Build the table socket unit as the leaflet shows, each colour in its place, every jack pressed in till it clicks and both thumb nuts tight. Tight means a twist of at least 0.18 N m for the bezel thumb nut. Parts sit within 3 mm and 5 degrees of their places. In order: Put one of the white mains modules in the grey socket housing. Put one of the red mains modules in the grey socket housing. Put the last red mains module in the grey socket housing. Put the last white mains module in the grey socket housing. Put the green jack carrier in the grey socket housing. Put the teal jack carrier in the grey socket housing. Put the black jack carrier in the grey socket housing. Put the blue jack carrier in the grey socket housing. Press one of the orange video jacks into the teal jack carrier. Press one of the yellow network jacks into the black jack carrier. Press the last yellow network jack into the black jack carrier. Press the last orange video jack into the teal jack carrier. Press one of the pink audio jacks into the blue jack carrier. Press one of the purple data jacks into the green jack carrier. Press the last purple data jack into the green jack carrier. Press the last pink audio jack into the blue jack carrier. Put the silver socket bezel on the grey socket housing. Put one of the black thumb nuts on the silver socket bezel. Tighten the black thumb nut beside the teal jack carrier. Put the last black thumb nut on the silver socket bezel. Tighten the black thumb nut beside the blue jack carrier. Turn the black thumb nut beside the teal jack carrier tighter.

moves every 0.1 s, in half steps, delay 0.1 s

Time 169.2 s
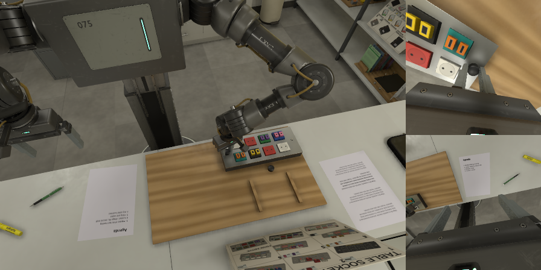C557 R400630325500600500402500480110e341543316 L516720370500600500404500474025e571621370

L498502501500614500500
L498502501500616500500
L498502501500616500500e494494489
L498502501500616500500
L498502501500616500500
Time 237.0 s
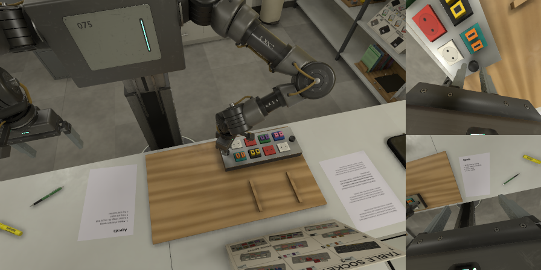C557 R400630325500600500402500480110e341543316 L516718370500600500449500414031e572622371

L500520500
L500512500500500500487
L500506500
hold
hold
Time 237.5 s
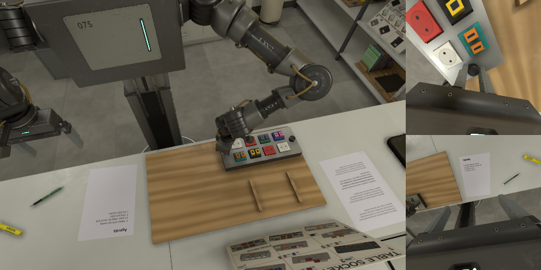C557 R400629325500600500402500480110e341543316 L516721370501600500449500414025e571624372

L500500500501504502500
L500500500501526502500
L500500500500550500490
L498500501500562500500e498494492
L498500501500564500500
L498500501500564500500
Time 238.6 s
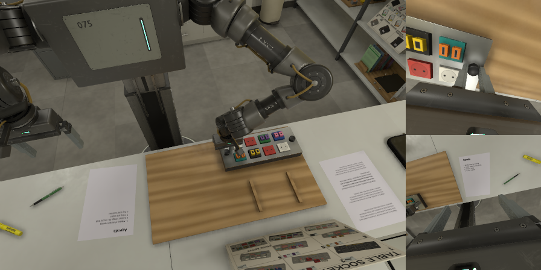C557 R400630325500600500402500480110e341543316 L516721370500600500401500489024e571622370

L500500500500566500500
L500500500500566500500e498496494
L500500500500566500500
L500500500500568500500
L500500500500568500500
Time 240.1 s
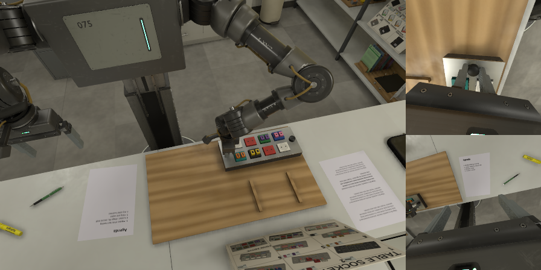C557 R400630325500600500402500480110e341543316 L515721370500600499501501600026e570620368

hold
L500500500500504500500
hold
hold
L500500500500500500515
L500500500500500500506
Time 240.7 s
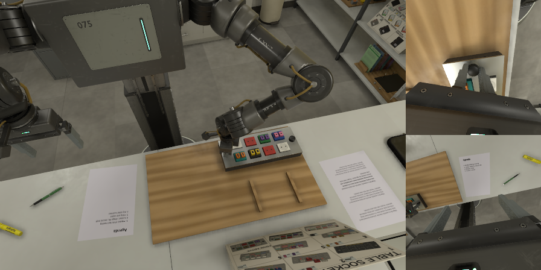C557 R400629325500600500402500480110e341543316 L516721370500600500518500598024e570621369

hold
hold
L500498500
L500486500
L500468500
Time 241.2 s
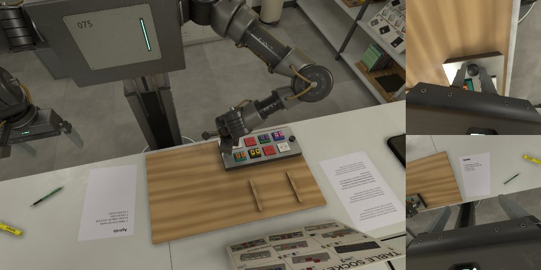C557 R400630325500600500402500480110e341543316 L516721370500600500518500598030e570620368

L500440500
L500418500500500500539
L500408500
L500410500
L500430500e498442475
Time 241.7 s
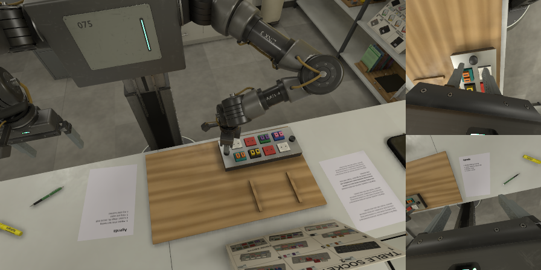C557 R400630325500600500402500480110e341543316 L516705370500600500518500598049e572610365

L500454500e494458481
L501480502e494480489
L500494500
L500500500
hold
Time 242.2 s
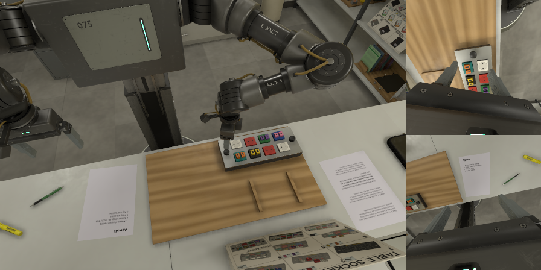C557 R400630325500600500402500480110e341543316 L516694370500600500518500598069e571601361

hold
hold
hold
hold
hold
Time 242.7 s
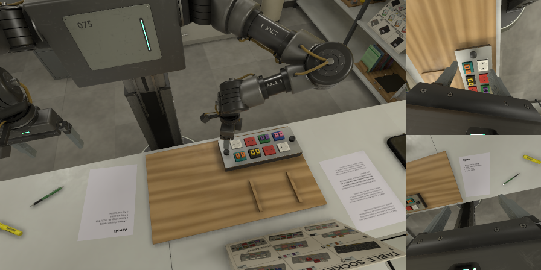C557 R400630325500600500402500480110e341543316 L516694370500600500518500598069e571601361

hold
hold
hold
hold
hold
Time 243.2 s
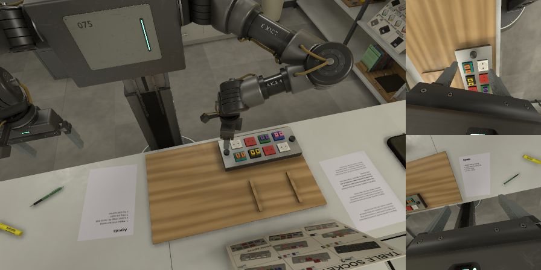C557 R400630325500600500402500480110e341543316 L516694370500600500518500598069e571601361

done
